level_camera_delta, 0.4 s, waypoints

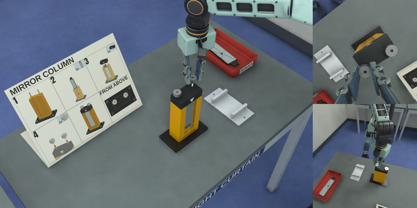R 116 865 876, 1 100 1, -93 1 -38, 24. Base. Camera 1128, 0 75 66, 100 0 0

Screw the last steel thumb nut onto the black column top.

R500502498500500500476 B500500500
